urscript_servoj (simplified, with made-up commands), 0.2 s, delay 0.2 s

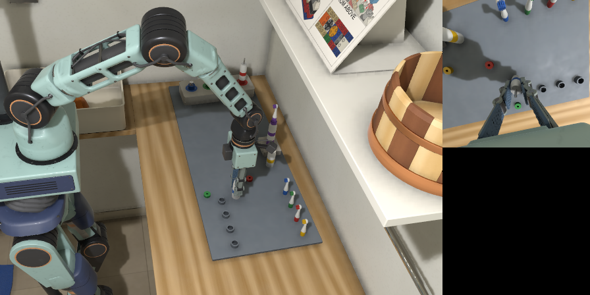R joints 21 52 22 100 -31 35 19, 532 -39 57, 0 0 -100, 1 -100 0, 23. Torso joints 435. Base. Camera 204 -951 1132, 20 69 -69, 97 -22 6
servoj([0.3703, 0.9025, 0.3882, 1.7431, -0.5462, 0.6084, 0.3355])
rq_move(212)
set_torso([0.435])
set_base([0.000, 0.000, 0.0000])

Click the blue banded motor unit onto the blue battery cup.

servoj([0.3578, 0.8494, 0.4079, 1.7629, -0.5216, 0.6413, 0.3465])
rq_move(238)
